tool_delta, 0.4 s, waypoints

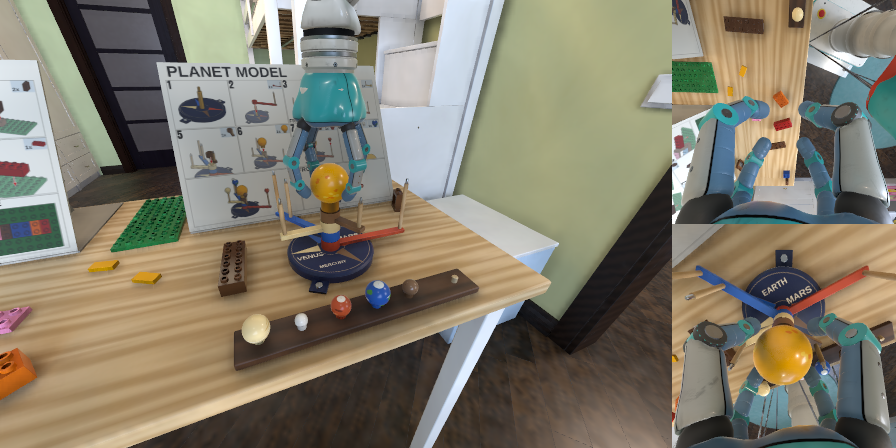R -8 121 311, 0 100 0, 58 0 -82, 62, tips 0 -38 123, 37 0 123, 0 37 123, -38 0 123. L -205 -74 142, 0 100 -1, 91 0 -40, 42, tips 0 27 123, 27 0 123, 0 -28 123, -28 0 123. Base. Head 0 31. Camera 241, 0 51 86, 100 0 0

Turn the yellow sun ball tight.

R500500502500500500499t500500500i500500500m500500500r500500500 L500500500500500500501t500500500i501500500r500500500 B500500500
